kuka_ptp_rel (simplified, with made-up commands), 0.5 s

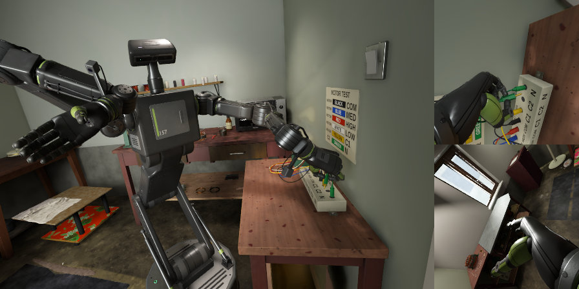R joints -21 133 29 139 -119 110 47, 409 -402 402, 89 -44 -14, -46 -84 -28, 96, tips 15 -12 123, 21 106 124, 4 106 125, -13 107 122, -28 104 102. L joints 77 22 -85 64 31 -93 44, 628 264 99, -21 58 -79, -96 -26 7, 1, tips 18 -34 106, 19 -56 108, 7 -44 63, -11 -42 56, -22 -41 51. Torso joints 401. Base. Camera 908 -408 449, -76 59 -27, 64 76 -13

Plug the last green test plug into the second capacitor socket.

L: PTP_REL {A1 -1.61, A2 -6.97, A3 -5.98, A4 -12.55, A5 -6.46, A6 -7.05, A7 1.73}
L: GRIP(0.0)
